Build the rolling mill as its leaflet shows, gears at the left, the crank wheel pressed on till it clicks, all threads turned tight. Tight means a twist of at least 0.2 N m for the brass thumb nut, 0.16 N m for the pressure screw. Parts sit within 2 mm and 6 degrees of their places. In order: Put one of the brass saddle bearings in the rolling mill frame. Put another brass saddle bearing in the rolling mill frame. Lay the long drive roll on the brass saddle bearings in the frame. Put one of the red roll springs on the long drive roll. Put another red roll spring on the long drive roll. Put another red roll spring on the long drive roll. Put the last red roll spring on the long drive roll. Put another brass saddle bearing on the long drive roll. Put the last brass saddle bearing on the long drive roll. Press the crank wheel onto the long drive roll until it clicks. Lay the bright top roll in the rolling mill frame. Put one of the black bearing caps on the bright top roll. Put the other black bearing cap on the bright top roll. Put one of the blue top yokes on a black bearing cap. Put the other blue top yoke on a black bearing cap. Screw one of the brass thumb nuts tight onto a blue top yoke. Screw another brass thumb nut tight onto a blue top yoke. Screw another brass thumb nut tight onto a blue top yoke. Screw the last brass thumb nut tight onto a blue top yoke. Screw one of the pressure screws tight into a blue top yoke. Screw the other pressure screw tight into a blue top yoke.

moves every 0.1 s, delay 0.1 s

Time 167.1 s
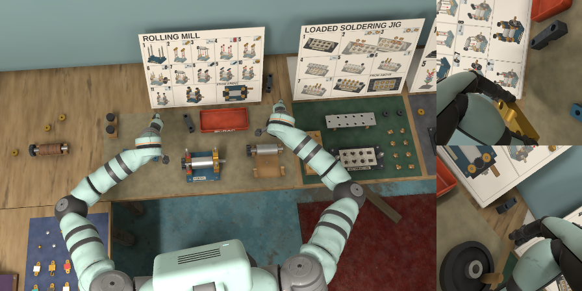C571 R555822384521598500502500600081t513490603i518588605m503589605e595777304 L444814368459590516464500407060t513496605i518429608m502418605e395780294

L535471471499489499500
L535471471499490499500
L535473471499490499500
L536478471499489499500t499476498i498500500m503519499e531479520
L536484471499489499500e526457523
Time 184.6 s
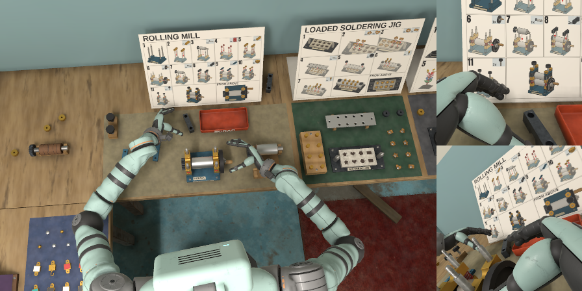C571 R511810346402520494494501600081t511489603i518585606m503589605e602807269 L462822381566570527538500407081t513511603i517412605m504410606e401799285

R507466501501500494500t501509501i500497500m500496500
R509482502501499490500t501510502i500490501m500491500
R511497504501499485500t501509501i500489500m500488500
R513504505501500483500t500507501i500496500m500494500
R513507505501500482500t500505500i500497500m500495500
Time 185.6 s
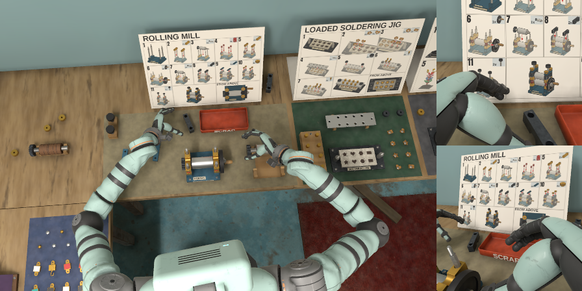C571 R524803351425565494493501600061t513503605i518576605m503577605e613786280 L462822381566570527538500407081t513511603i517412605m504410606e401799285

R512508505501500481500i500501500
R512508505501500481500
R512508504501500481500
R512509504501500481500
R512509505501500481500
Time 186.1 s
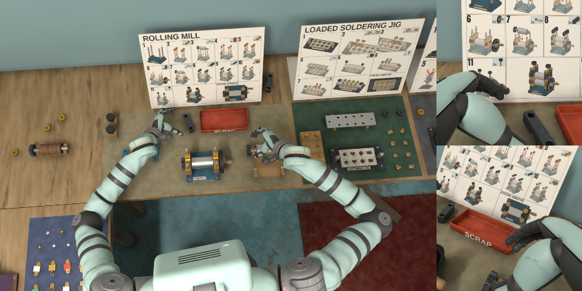C571 R532809354452588496493500600060t513503605i518576605m503575605e612779285 L462822381566570527538500407081t513511603i517412605m504410606e401799285

R511508505501500481500
R511508504501500481500
R511509504502500482500
R510508504501500483500
R508506503501500487500
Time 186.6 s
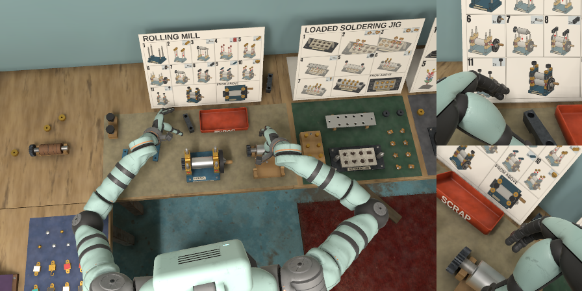C571 R540816358486599499493500600060t513503605i518576605m503575605e609776291 L462822381566570527538500407081t513511603i517412605m504410606e401799285

R505503502501500491500
hold
hold
hold
hold
R498510497500499500500
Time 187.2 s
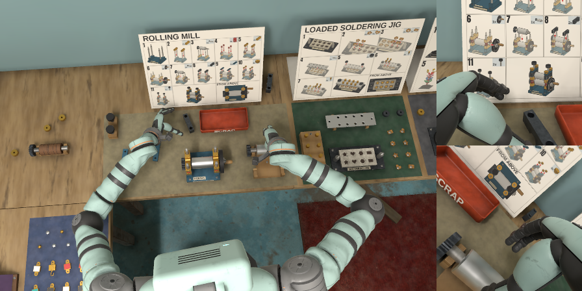C571 R543818359500600500493500600060t513503605i518576605m503575605e607776294 L462822381566570527538500407081t513511603i517412605m504410606e401799285

R497522497500498500500
R498524498
R499521498
R500519498
R500516499
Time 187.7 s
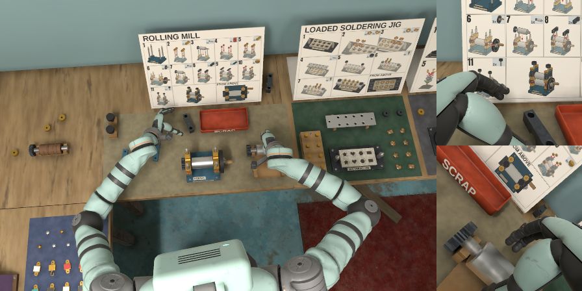C571 R542828358500600500491500600060t513503605i518576605m503575605e606782292 L462822381566570527538500407081t513511603i517412605m504410606e401799285

R500509499
R500502499
hold
Rt500502500i500498500m500497500
Rt500505500i500496500m500495500
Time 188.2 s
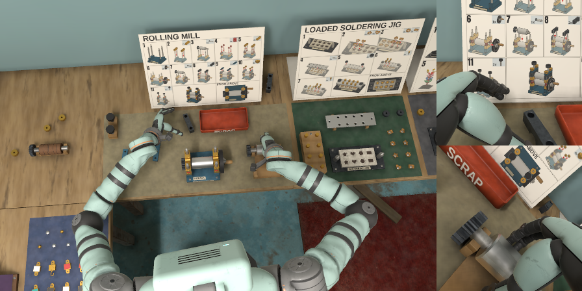C571 R542833358500600500491500600060t513503605i518576605m503575605e605784291 L462822381566570527538500407081t513511603i517412605m504410606e401799285

Ri500496500
Rt500504500i500495500m500495500
Rt500504500i500495500m500495500
Rt500504500i500495500m500495500
Rt500504500i500495500m500495500
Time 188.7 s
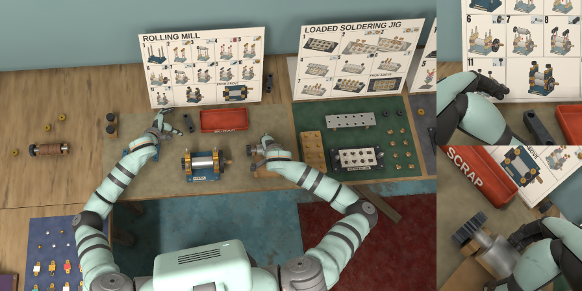C571 R542833358500600500491500600047t513509605i518569605m503568605e605784291 L462822381566570527538500407081t513511603i517412605m504410606e401799285

Rt500504500i500495500m500495500
Rt500504500i500495500m500495500
Rt500504500i500495500m500499500
Rt500504500i500499500
Rt500504500
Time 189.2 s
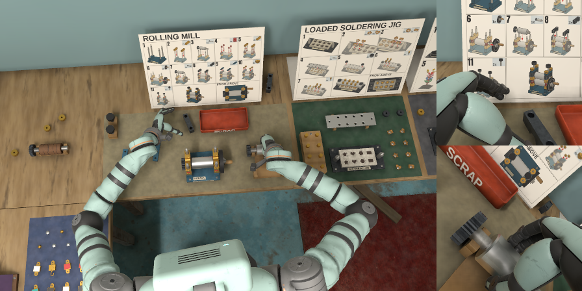C571 R542833358500600500491500600037t513514605i518563606m503564606e605784291 L462822381566570527538500407081t513511603i517412605m504410606e401799285

Rt500504499i500496499m500497499
Rt501515497i499487497m500493498
Rt502526493i499480495m501489497
Rt502529491i499478494m501488497
Rt502530490i500478494m501488497
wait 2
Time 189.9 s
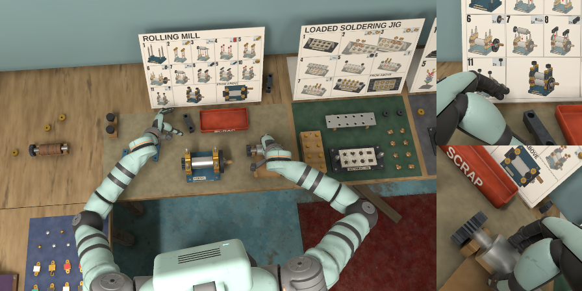C571 R542833358500600500491500600032t513517604i518562605m504562605e605785291 L462822381566570527538500407081t513511603i517412605m504410606e401799285

Rm500488496
hold
R499496498
R499488498
R499478499
R499474499
R499477498
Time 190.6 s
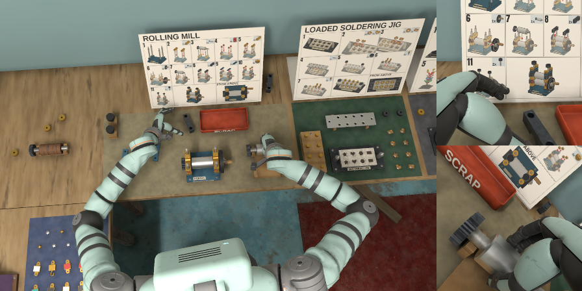C571 R542830358500600499491501600032t513517605i519562606m504562605e606783292 L462822381566570526538500407081t513511603i517412605m504410606e401799285

R500482499
Rt504530489
R499495499
hold
hold
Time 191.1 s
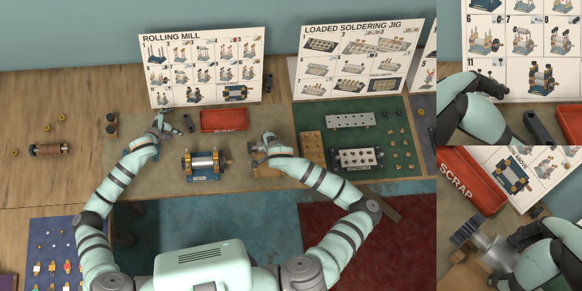C571 R542824358500600500491500600032t513517605i519561606m504562605e606780292 L462822381566570527538500407081t513511603i517412605m504410606e401799285

hold
hold
R499495498
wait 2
R491482497
R482469495
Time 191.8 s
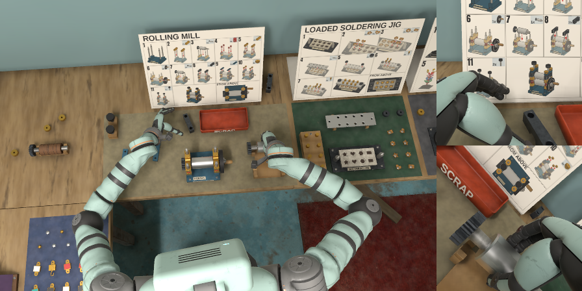C571 R542824358500600500491500600032t514517605i519561606m504562605e606780292 L462822381566570527538500407081t513511603i517412605m504410606e401799285

R475460493
R469456491
R465456490500500501500
R464459490
R465466491
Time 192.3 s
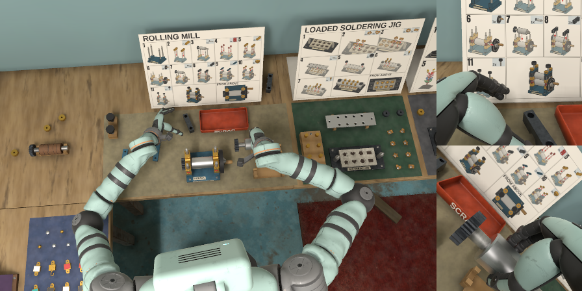C571 R528806355500600500491500600032t514517605i519561606m504562605e599773302 L462822381566570527538500407081t513511603i517412605m504410606e401799285

R466475491
R462485490
R457492488500500501500
R452494487
R451494487500499501500e455501516
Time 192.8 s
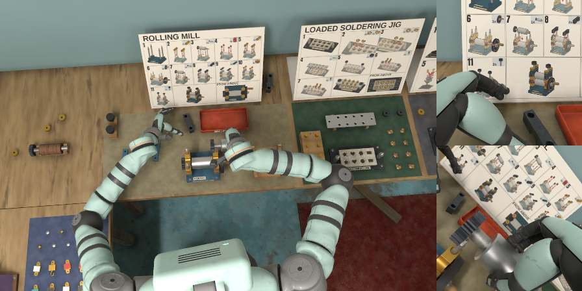C571 R508796350499600500492500600032t514517605i519561606m504562605e583768314 L462822381566570527538500407081t513511603i517412605m504410606e401799285

R455495487e458502511
R462497488e464500508
R475504492e477504503
R488513495e489512499
R497517497e498516496
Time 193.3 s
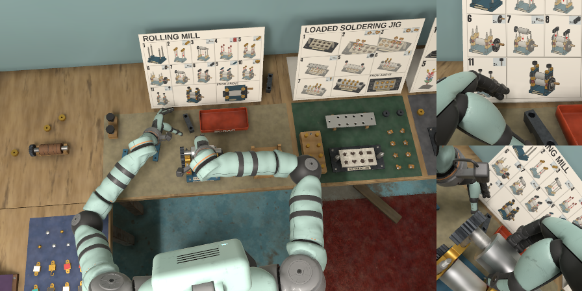C571 R485798344499600499491500600032t514517605i519561606m504562605e562768320 L462822381566570527538500407081t513511603i517412605m504410606e401799285

R501517498e501516496
R501509499e502509497
Re501503499
hold
hold
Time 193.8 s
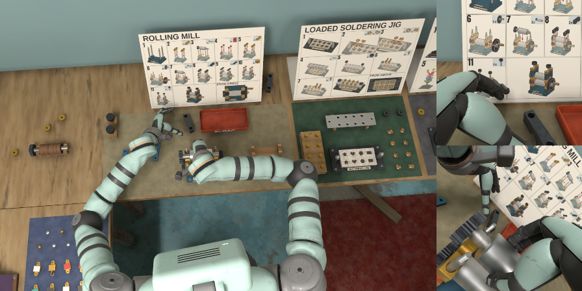C571 R484806344498600499491500600032t514517605i519561606m504562605e561774318 L462822381566570527538500407081t513511603i517412605m504410606e401799285

hold
hold
R502495499
hold
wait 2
R501502498
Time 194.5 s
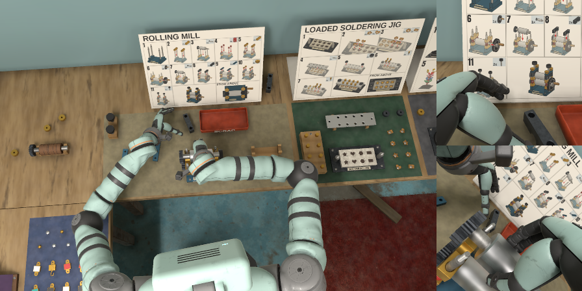C571 R485806344498600500491500600032t514517605i519561606m504562605e562774318 L462822381566570527538500407081t513511603i517412605m504410606e401799285

R501509497
R501511497
R501510498501500500500
R501509498
R501508498
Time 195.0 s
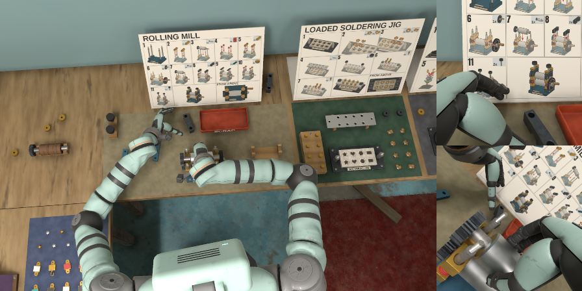C571 R485813344498600500491500600032t514517605i519561606m504562605e562778317 L462822381566570527538500407081t513511603i517412605m504410606e401799285

R501503499
hold
hold
hold
R500499498t502517496i498488497m500494498
R500498498t500502500i500499500m500499500
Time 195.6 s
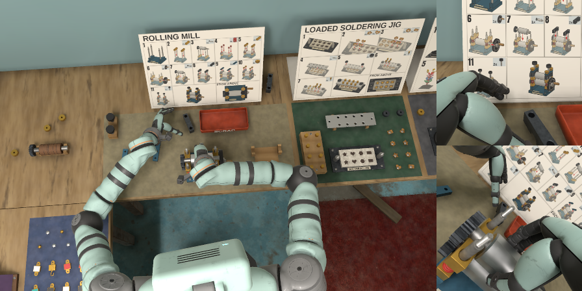C571 R485815344498600500491499600032t514517605i519561606m504562605e563780316 L462822381566570527538500407081t513511603i517412605m504410606e401799285

Rt500499500i500501500m500501500
R501498499t500498500i501501500m500501500
Rt500498500i500502500m500502500
Rt500498500i500502500m500503500
Rt500492500i500507500m500507500
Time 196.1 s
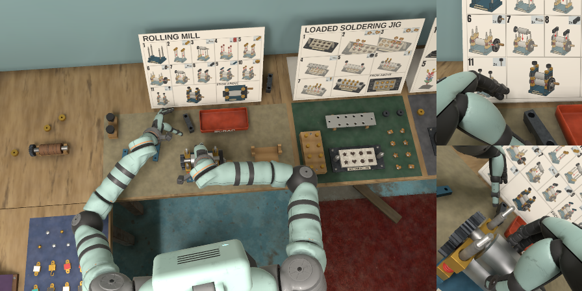C571 R485815344498600500491499600038t514514605i519564606m504564606e562780316 L462822381566570527538500407081t513511603i517412605m504410606e401799285

Rt499492500i500508500m500508500
Rt499494500i499506500m500505500
hold
Rt499500500
hold
hold
R500498499
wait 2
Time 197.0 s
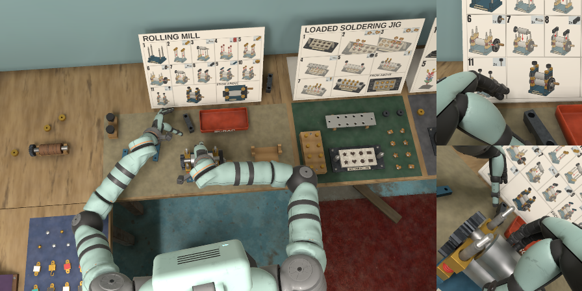C571 R485815344498600500491500600052t513507605i518572606m504572606e562780316 L462822381566570527538500407081t513511603i517412605m504410606e401799285

R501481499 L510503503
R501465499 L520509507500499501500
R502459499 L523511508
R504461498 L520512506
R513471495500498500500 L513513504
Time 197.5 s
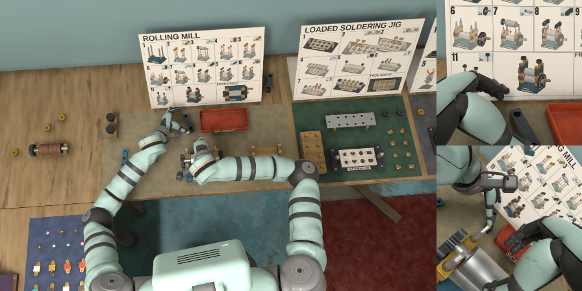C571 R485802344498600501491499600052t513507605i518572606m504572606e562773319 L470826384565571527538500408081t513511603i517412605m504410606e408800288

R525481492500495500500 L506514501
R538487489500493500500 L502514499
R547489487499492499500 L501513499t500496501i500503501m500503500
R552490486499492499500 L500507499t500493502i500505501m500505500
R549491486500492499500 Lt500494501i500505501
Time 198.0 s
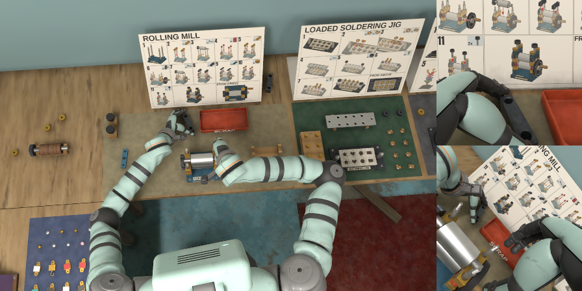C571 R504793339498600500480499598052t513507605i518572606m504572606e579767316 L472834385565571527538500408081t513509604i517413605m504412606e413803288

R530494491500495499500 L500499498t500497501i500503500m500504500
R510497496 Lt500503499i500496499m500504500
L499499499500499500500m500504499
Lm500504500
Lm500505500
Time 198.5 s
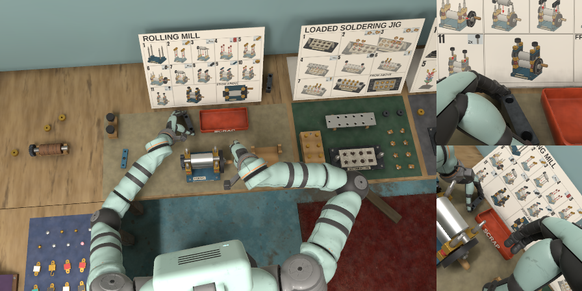C571 R514791336499600500474499596052t513507605i518572606m504572606e594766309 L472835385565571528539500408079t513508604i517414605m504419605e413803288

Lm500505500
Lm500505500
R499499499 Lt500496501m499500500
Lt500486503i500507502m500503500
Lt500475503i500514503m500506500
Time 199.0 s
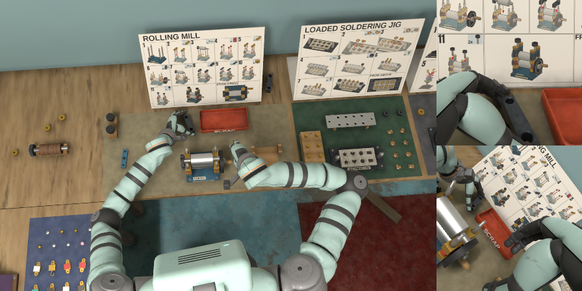C571 R514791336499600500474500597052t513507605i518572606m504572606e594766309 L472835385565571528539500408077t513508604i517413605m503423605e413803288

L500498499t501469501i500518503m500510499
Lm500513499
Lt500476500i499513501m500515498
R512497496500497500500e511504491 L500491499
R533493490500494500500e533502474 L500477499
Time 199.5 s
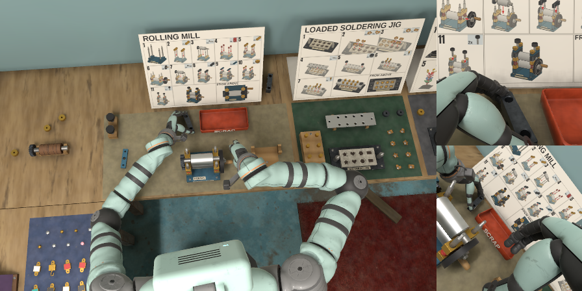C571 R515791336499600500473500596052t513507605i518572606m504572606e593766309 L472834385565571528539500408066t513500606i517421607m503421605e413803288

R547490486500492500500e546496460 L501463498e492487508
R550489484500491499500e546491453 L501453497
R544490486500492499500 L501452491500502500500
R532492490500495499500 L500456481500505500500
R519495495500497499500 L499460473500506499500
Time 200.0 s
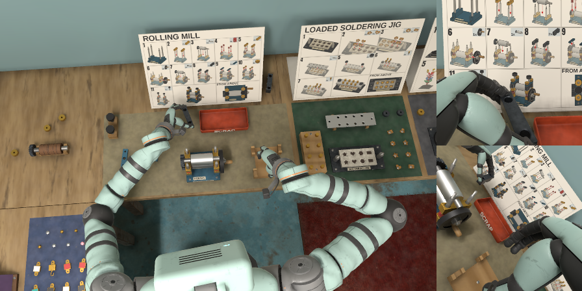C571 R539787330499600500460499591052t513507605i518572606m504572606e615763288 L473814382565571527538500407067t513501605i517421607m503421605e409798291

R507497498 L499460466500507499500
L500463460499509500500
L501470455499511500500
L502480451500511499500
R500499498 L502490449499511499500t499475500m501514499
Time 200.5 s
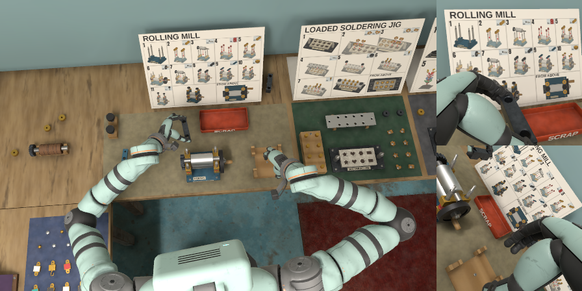C571 R542786329500600500458500591052t513507605i518572606m504572606e619760282 L473796361569571517523500403067t513501605i517421607m503421605e397794287

L501498454499511500500
L501503465499509500500
L500503478
L500501490
L500499497500501500500
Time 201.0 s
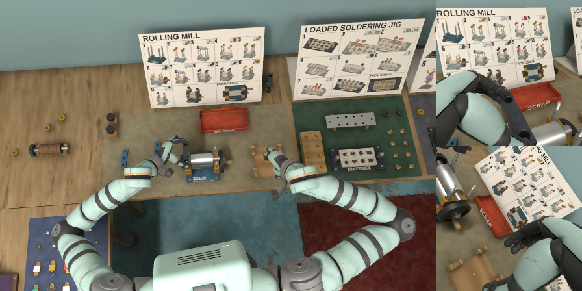C571 R542786329500600500458500591052t513507605i518572606m504572606e619760282 L474796343570571507510500401067t512501605i517421607m503421605e389795278

hold
L500498499500501500500
hold
L499498499
L499502500
